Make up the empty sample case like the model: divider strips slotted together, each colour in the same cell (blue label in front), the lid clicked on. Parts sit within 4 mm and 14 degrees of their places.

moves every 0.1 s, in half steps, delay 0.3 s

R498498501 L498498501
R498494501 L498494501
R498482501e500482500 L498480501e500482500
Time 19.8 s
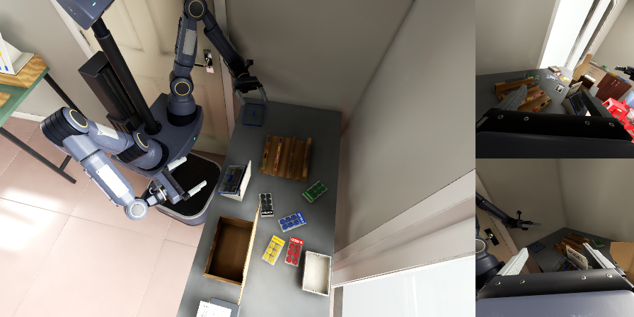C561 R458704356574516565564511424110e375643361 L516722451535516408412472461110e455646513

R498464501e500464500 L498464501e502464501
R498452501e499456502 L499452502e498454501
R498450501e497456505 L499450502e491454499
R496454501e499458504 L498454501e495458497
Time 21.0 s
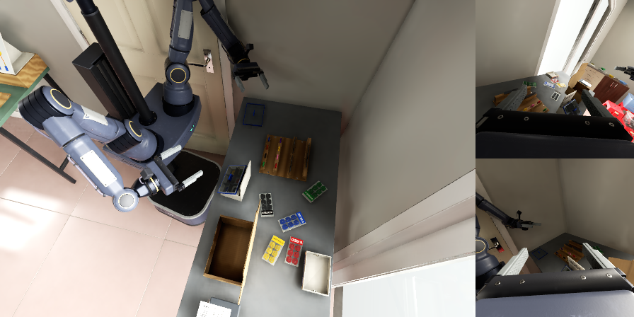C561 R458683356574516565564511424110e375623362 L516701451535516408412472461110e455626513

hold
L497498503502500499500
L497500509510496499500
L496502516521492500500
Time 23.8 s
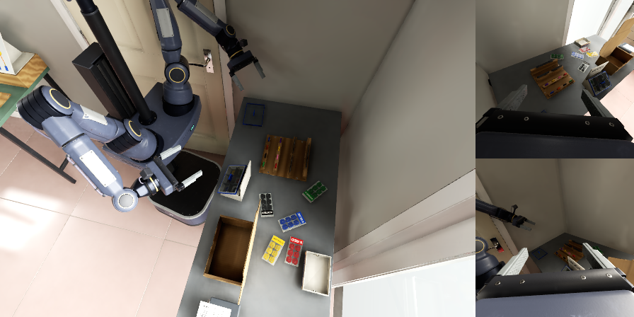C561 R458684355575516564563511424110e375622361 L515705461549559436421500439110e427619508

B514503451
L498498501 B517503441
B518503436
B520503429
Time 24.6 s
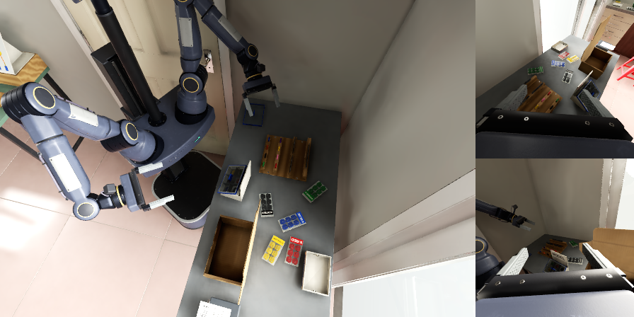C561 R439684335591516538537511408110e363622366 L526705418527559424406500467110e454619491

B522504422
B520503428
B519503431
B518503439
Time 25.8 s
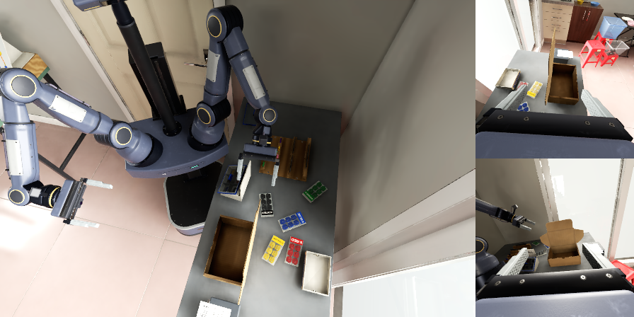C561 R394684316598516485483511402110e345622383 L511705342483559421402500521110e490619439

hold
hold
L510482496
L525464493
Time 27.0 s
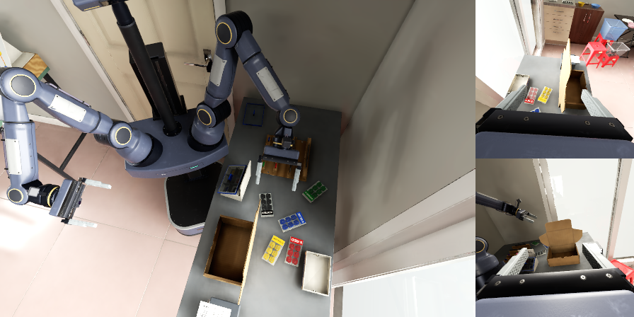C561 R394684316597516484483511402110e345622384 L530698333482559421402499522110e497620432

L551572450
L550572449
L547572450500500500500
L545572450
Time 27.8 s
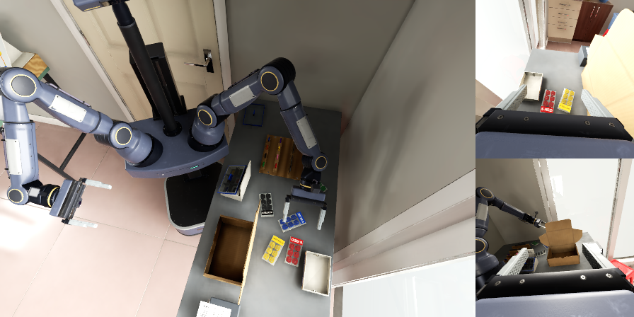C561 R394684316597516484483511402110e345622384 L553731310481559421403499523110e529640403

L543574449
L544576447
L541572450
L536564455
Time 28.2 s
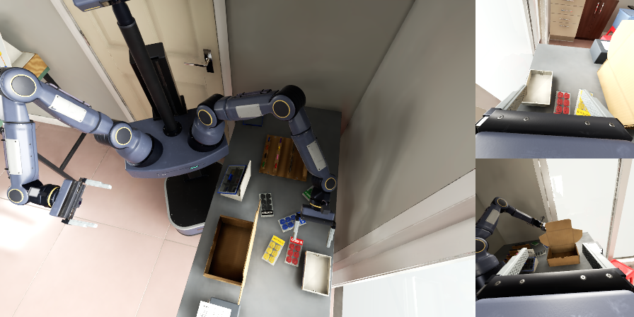C561 R394684316597516484482511402110e345622384 L563748298481559421403500523110e538657391

L528550464500500500500
L519534475
L509512489
hold
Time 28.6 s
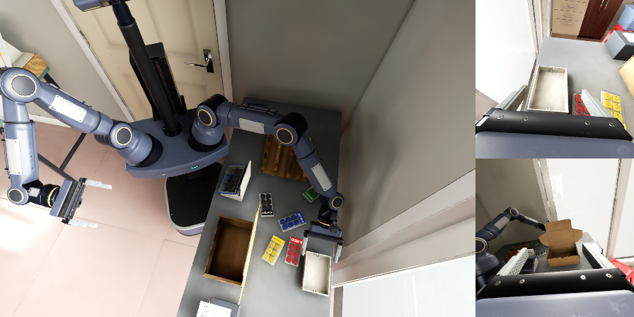C561 R394684316597516484482511402110e345622384 L572763287481559422403500524110e542677380

L499498502
hold
hold
hold
hold
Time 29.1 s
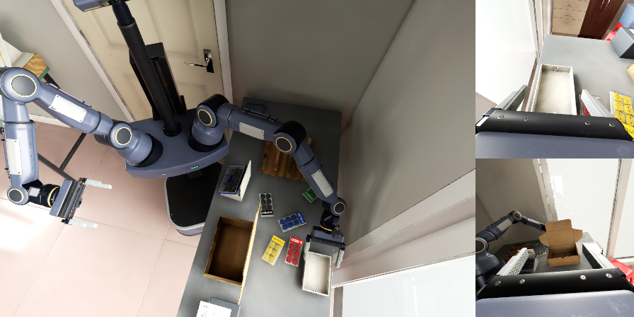C561 R394684316597516485483511402110e345622384 L574766285481559422403500524110e542684376

hold
hold
hold
L498496499
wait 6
L495506491
L490514478
L487520469498500499500
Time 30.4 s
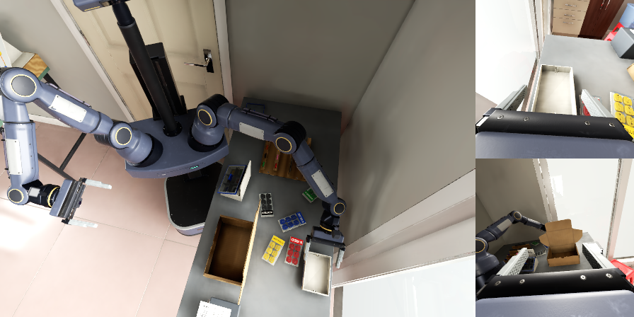C561 R394684316597516485483511402110e345622384 L574766284481559422403500524110e542684376

L488522467
L491522475
L493520486
L495518491
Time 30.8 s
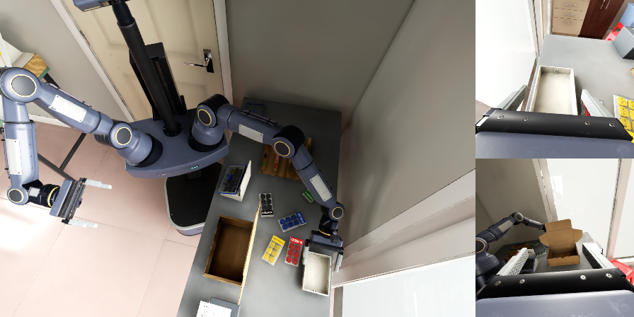C561 R394684316597516484483511402110e345622384 L572769280481559421403500524110e541689373

L497516492
hold
hold
L499498502
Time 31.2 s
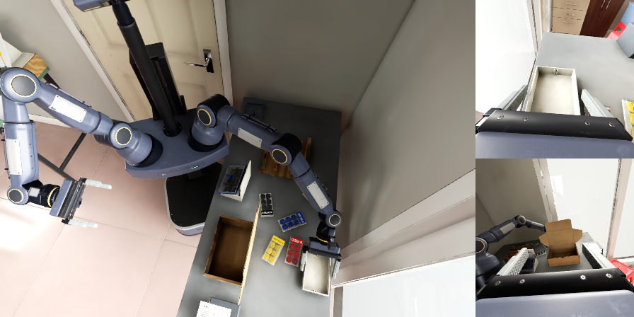C561 R394684316597516485483511402110e345622384 L571774276481558421403500524110e539695370

L499498502500500500480
L499498502
hold
hold
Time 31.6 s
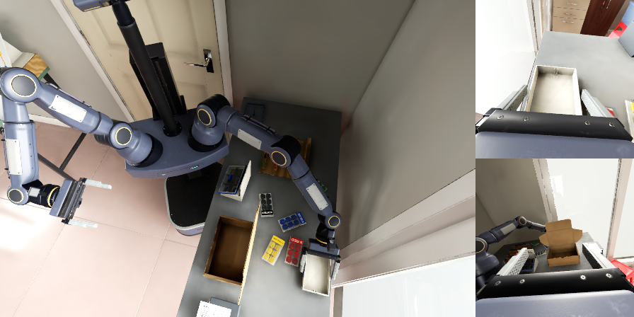C561 R394684316597516485483511402110e345622384 L571776275481558421403500524110e539697370

hold
hold
hold
hold
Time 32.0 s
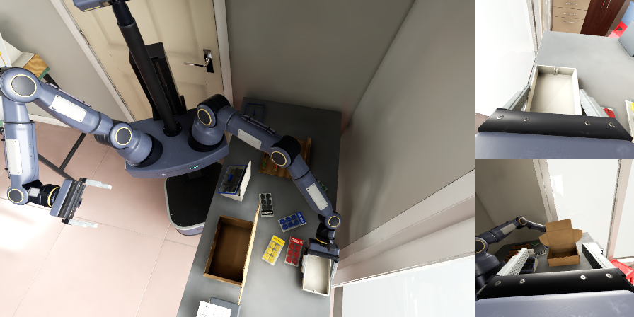C561 R394684316597516485483511402110e345622384 L571776275481559421403500524098e539697370

L499482502
L498464504
L495446507
L486440512
L473438528
L460442544500502500500
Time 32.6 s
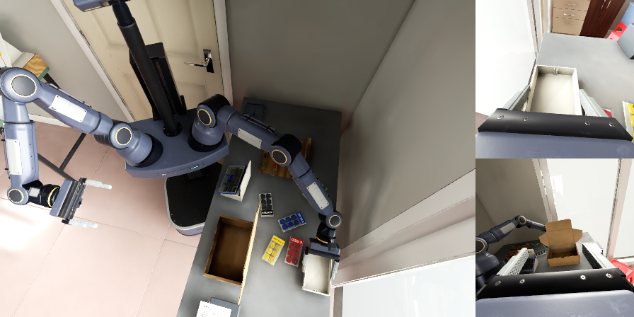C561 R394684316597516485483511402110e345622384 L571772275481558421403500524098e539693370

L452444553
L448448556
L450452553
L456460547
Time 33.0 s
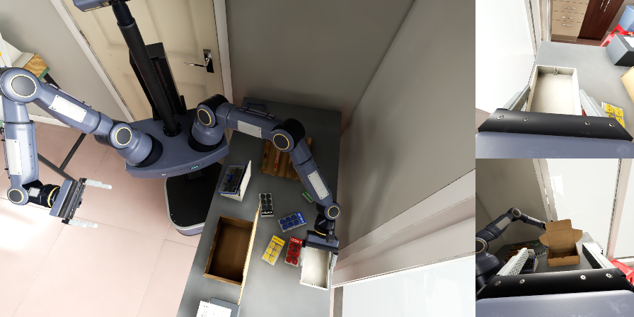C561 R394684316597516485483511402110e345622384 L565760281481558421403500524098e540676376

L467470536
L477478523
L488488512
hold
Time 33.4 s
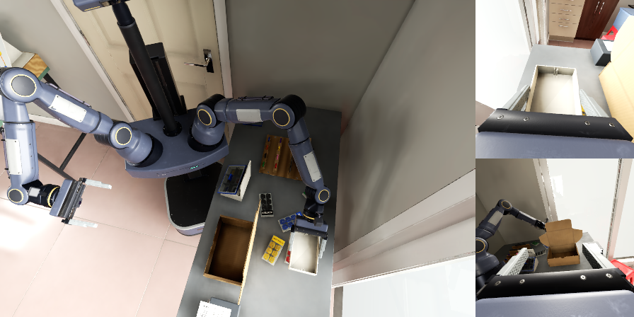C561 R394684316597516485483511402110e345622384 L555750292481559421403501524098e538660387

hold
hold
hold
hold
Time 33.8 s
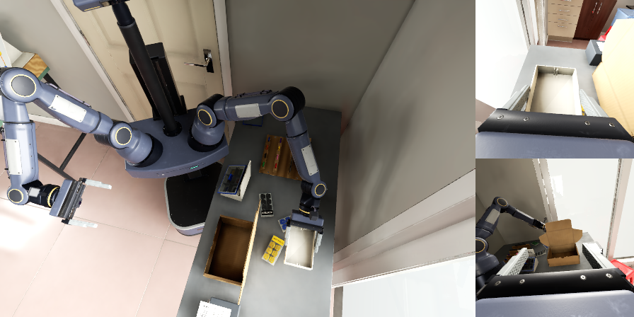C561 R394684316597516485483511402110e345622384 L552747295480559421403500524098e538657389

hold
B499500503
B494499513
B487498527
L499496506 B481497541
B476496552
B471494562
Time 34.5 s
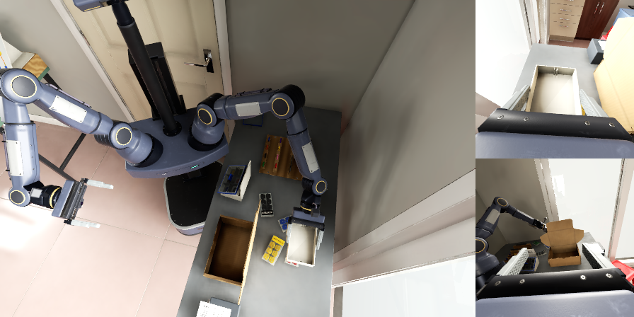C561 R396684317598516487485512402110e345622383 L555748300483559421402500521098e538657392

B469494568
B468494571
B468494569
B469494567
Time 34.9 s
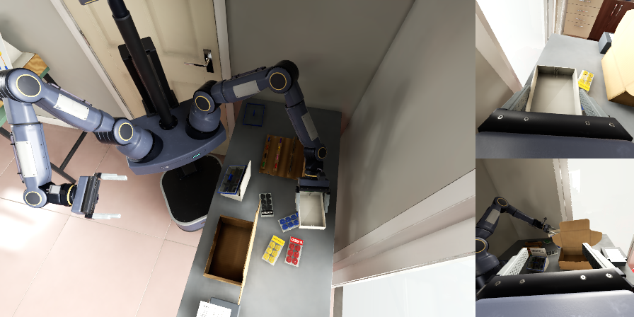C561 R410684325599516504502511401110e348622382 L569747336496559419400500505098e537657421

B472494561
B476495552
B482497540
B488498527
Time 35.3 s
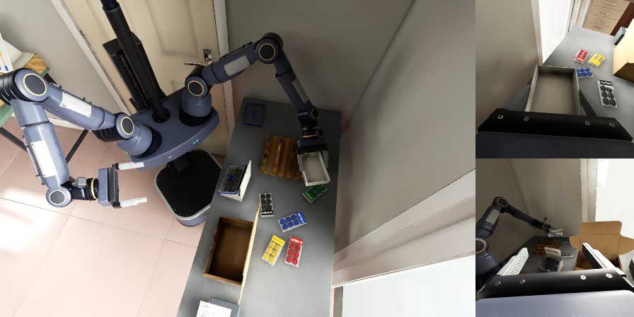C561 R424683338596516525523511403110e351622380 L578747381513558420401500483098e528657458

B494499513
hold
hold
hold
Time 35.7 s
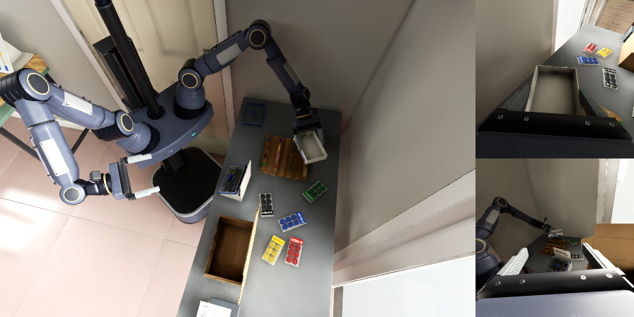C561 R430683345592516535533511406110e354622379 L578747405522558422404500473098e519657479

hold
hold
Le500498490
Le499494478
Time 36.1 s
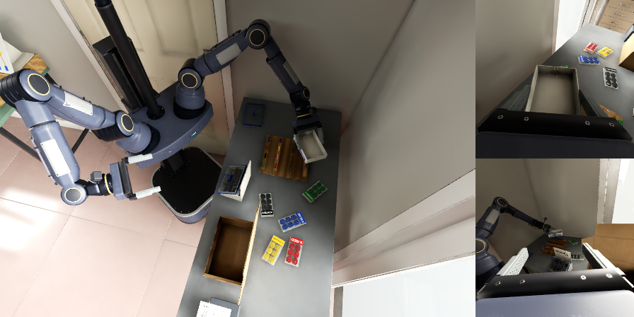C561 R430684345592516535534512406110e354622379 L578747405522559422404500473098e518657480

Le498494474
hold
hold
L498498501
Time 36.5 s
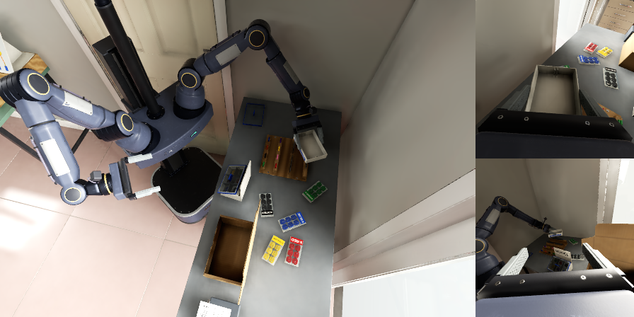C561 R430684345592516535533511406110e354622379 L578747405522558422404500473098e518656478

hold
hold
L475498504500504500500
L450498508500510500500
L424496513500518500500
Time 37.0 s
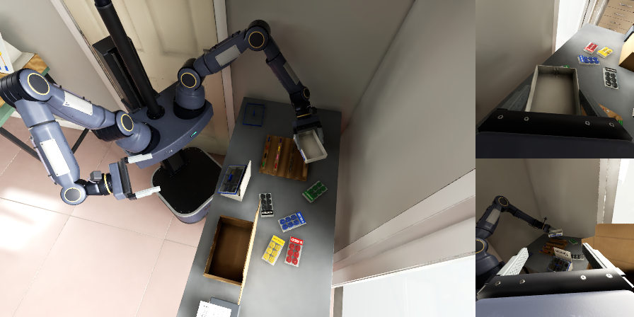C561 R430684345592516535533511406110e354622379 L578747405522559422404500473098e518655476

L401498515500522500500
L388502518500524500500
L383504519500526500500
L383508519498526501500
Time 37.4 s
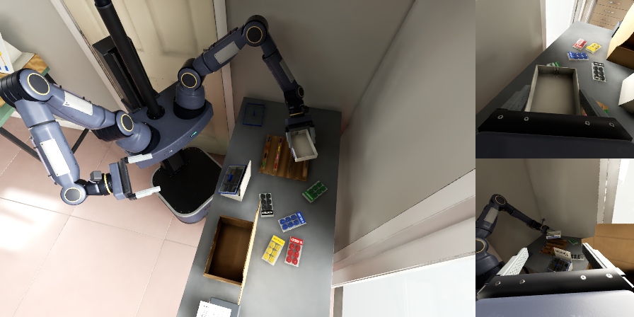C561 R430684345592516535533511406110e354622379 L566747407515559420402500482098e516652479

L388512518498524501500
L386518519501524502500
L383520519501524502500
L391522518500522500500
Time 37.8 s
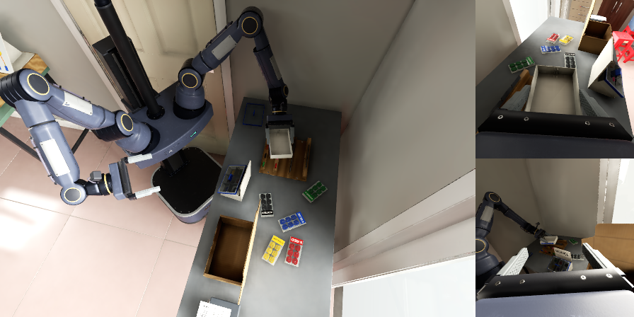C561 R430684345592516535533511406110e354622379 L541749411500558419400500500098e511647484

L393530519500520500500
L414546516500516500500
L439560512498512501500
L463568508
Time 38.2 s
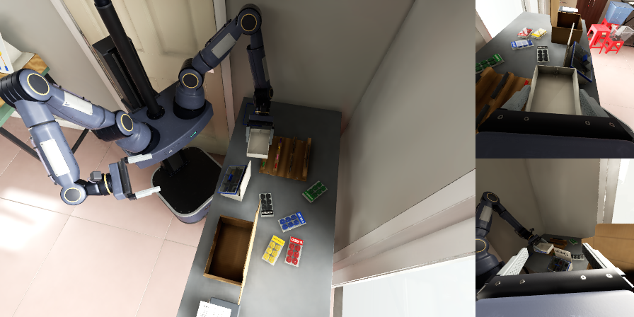C561 R430684345592516535533511406110e354622379 L517754415487559420401500517098e510647488

L481566505
L492550503
L495536504
L497522502
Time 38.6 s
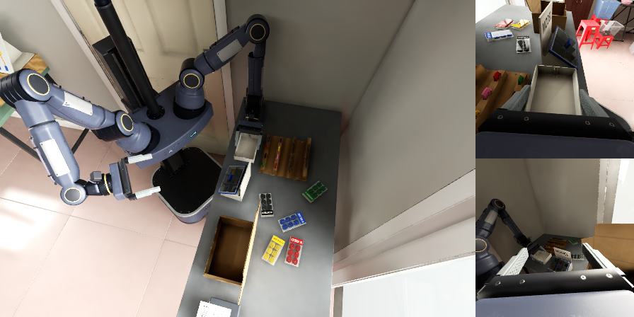C561 R430684345592516535533512406110e354622379 L505767417481558421403500524098e518658490

L498518501502500499512
hold
hold
L498500501
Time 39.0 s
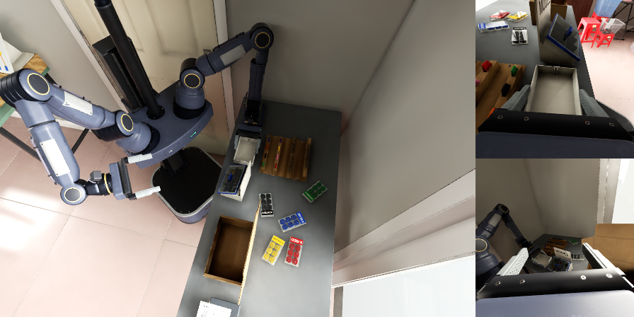C561 R430684345592516535533511406110e354622379 L504775417481558421403500524098e523667490

hold
hold
hold
hold
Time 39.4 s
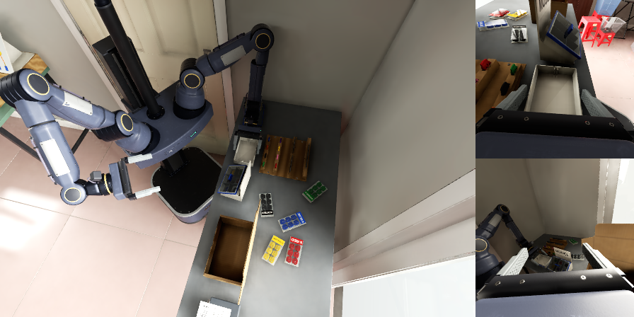C561 R430684345592516535533511406110e354622379 L504776417481559421403500524110e523668490

hold
hold
hold
L500500503
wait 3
L498480501
L502462499
L519452495
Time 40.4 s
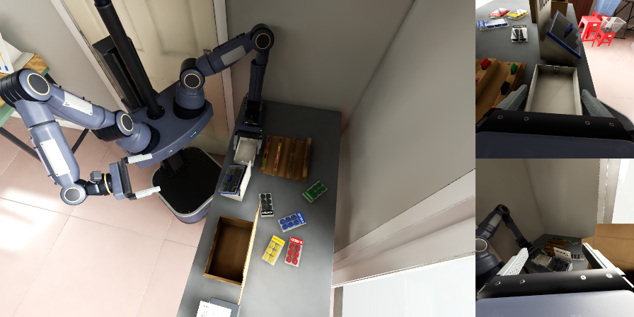C561 R430684345592516535533511406110e354622379 L504776418481559421403500524110e523669490

L542452493500500500491
L567454489
L586460484500500500464
L595466483
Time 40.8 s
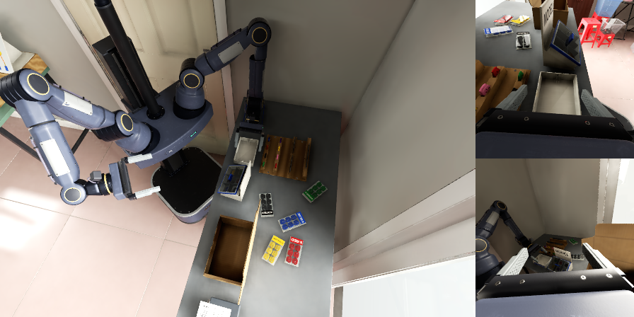C561 R430684345592516535533511406110e354622379 L508768417481559421403500524110e520661489

L596470484500500500460
L596476484500500500467
L598480483500500500460
L601484483502500499469
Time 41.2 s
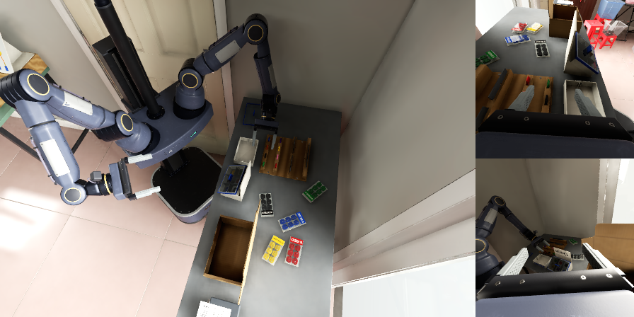C561 R430684345592516535533512406110e354622379 L527760413481559422403500524074e516654483

L599486482502500499482
L598492483
L599498482
L596506484
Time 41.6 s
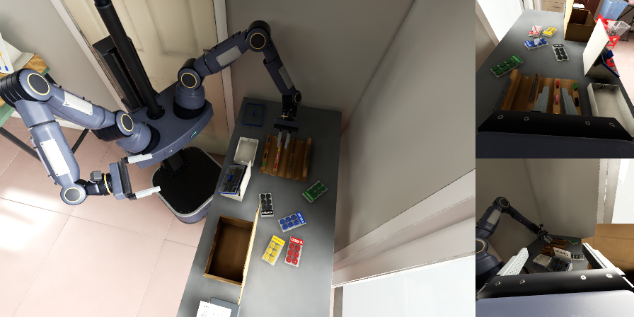C561 R430684345592516535533511406110e354622379 L549756409480560422403499524020e519657477

L587512486
L566518490
L542520493
L519512498
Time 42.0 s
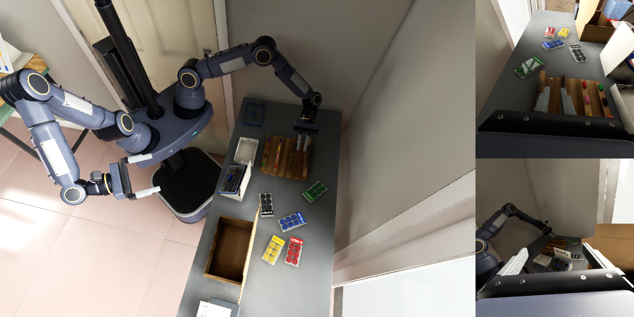C561 R430684345592516535533511406110e354622379 L571757405480560423403499525020e524669470

hold
hold
hold
hold
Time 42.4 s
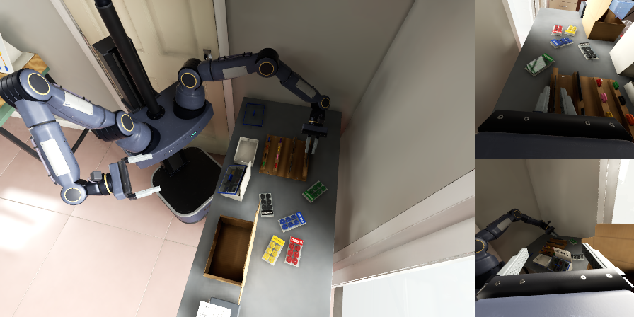C561 R430684345592516535533511406110e354622379 L579760404480560423403499524020e528681467

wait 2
L496514498502500499500
L495532496
L496536498
L498530501
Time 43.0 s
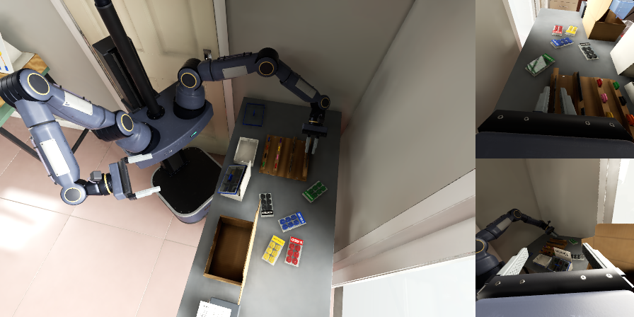C561 R430684345592516535533511406110e354622379 L579760404481560422403500524020e528680467

L498514501
hold
L498498501
L498498501500500500480
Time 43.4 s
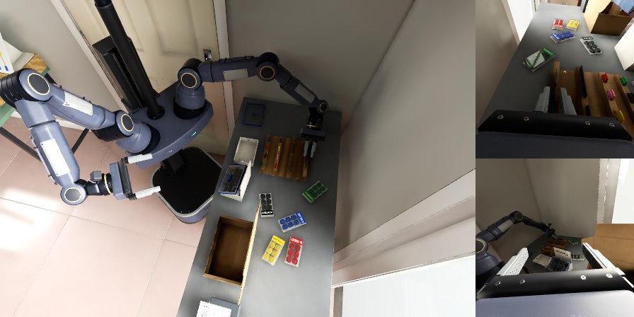C561 R430684345592516535533511406110e354622379 L578768403481561423403500524020e529685466

hold
hold
hold
hold
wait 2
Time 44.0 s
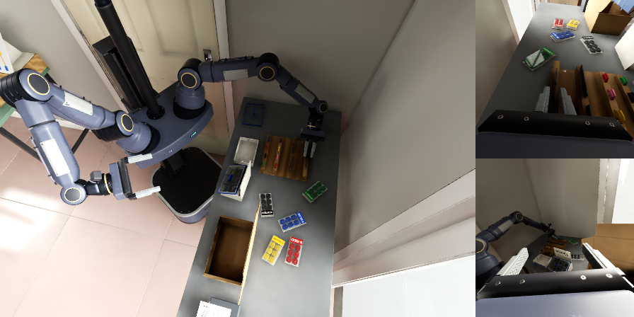C561 R430684345592516535533511406110e354622379 L578768403481561423403500524016e529686466

hold
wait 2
L494480502
L482462503
L449458509502500499500
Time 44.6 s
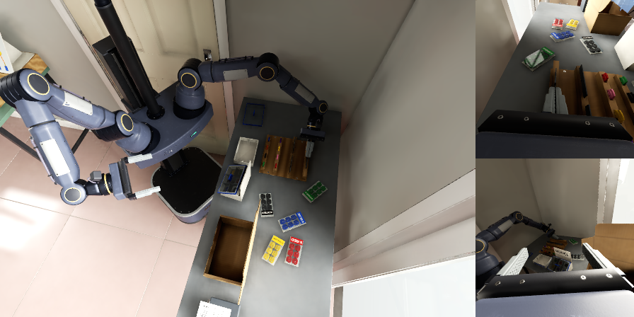C561 R430684345592516535533511406110e354622379 L578768403480561423403500524001e529686466

L417460513
L399470517502500499500
L392480520
L390490521503500500500
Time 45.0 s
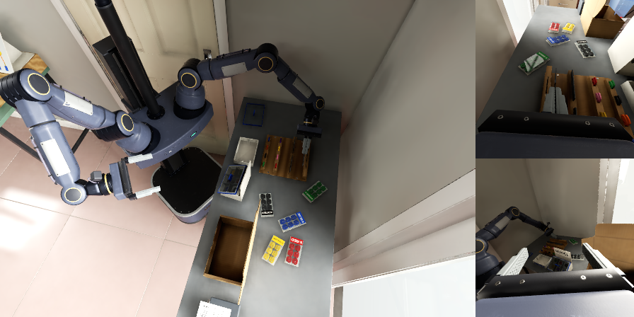C561 R430684345592516535533511406110e354622379 L571761405481561423403500524001e527676468

L392496520
L389500519503502500500e472456519
L392504520
L391510518503502500500
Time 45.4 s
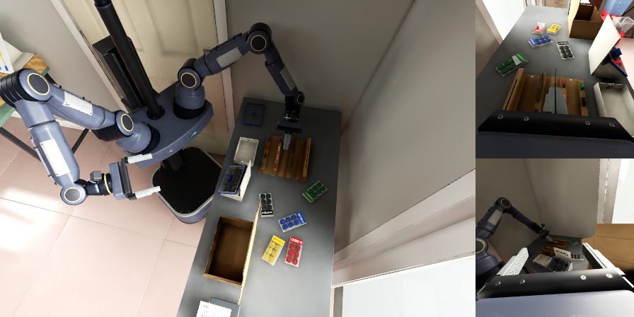C561 R430684345592516535533511406110e354622379 L548757409482562424403501523001e520658475

L396514519503500500500
L395522520503500500500
L403528518
L430528513
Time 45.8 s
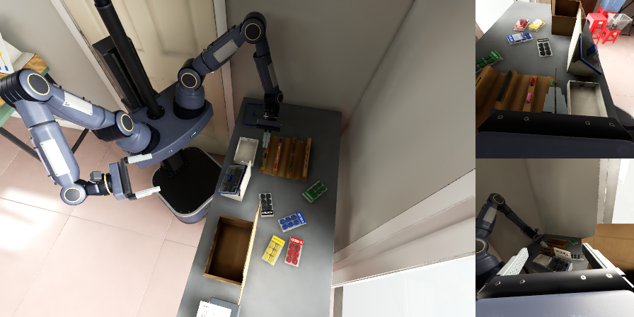C561 R430684345592516535533512406110e354622379 L524759413482564425403500524001e514650481

L456524508
L476514505
L492504503502500499500
hold
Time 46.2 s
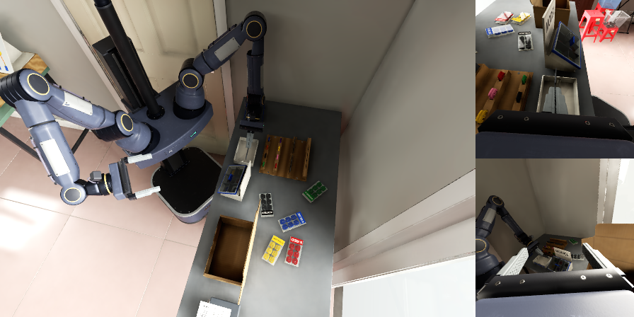C561 R430684345592516535533511406110e354622379 L506765416482565426403500523001e515653487

hold
hold
hold
hold
L498502501
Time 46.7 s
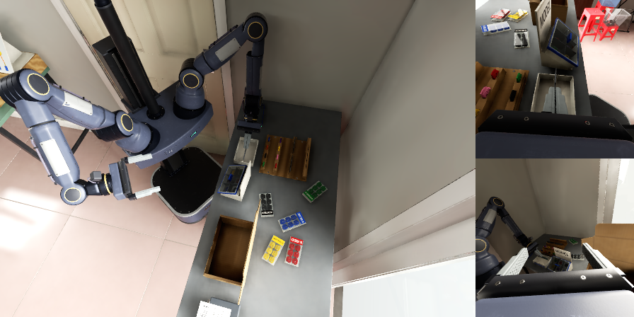C561 R430684345592516535533511406110e354622379 L504766417482565426403501524001e516655488

L498506501498502501500
L498508504
L498510504
L498510501
L499510498
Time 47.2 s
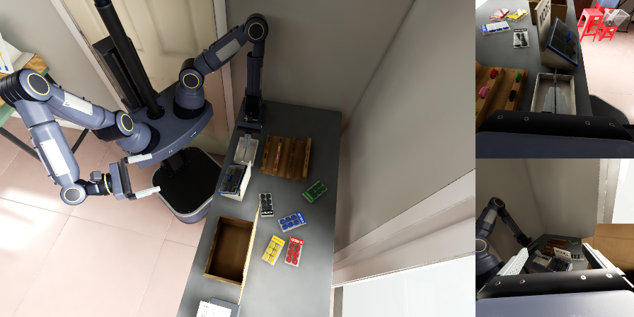C561 R430684345592516535533511406110e354622379 L504767417481565426403500524001e517656488

L499510498
L499508498498500501500
L498508501
L498508501496500501500
